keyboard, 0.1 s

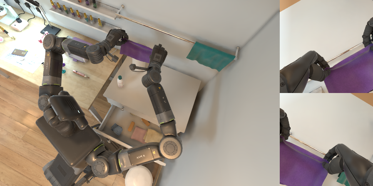R 117 649 547, 10 69 72, 29 -71 64, 2, tips 16 40 123, 20 58 125, 4 56 125, -12 48 120, -27 53 109. L -49 647 624, 49 70 52, -31 70 -64, 1, tips 15 -39 124, 18 -56 125, 3 -54 125, -12 -50 120, -28 -51 109. Base. Camera 1397, 4 91 41, 100 -5 0

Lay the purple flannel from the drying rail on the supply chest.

R> d10 f8 s11 k1 j1 x2 L> d9 f8 s11 k2 j1 x1
